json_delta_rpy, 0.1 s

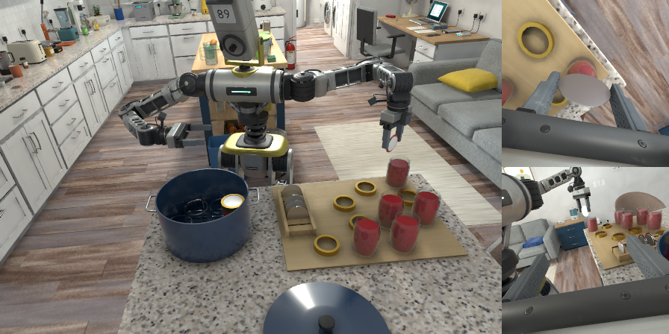R 298 -91 1129, -16 99 0, 99 16 1, 104. L 176 544 1077, 0 0 -100, -80 60 0, 66. Base. Camera 1315 364 1664, -82 -24 -53, -24 97 -7

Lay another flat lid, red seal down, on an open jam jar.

{"left": {"position": {"x": -0.4, "y": -0.9, "z": -3.9}, "grip": 0.56}}
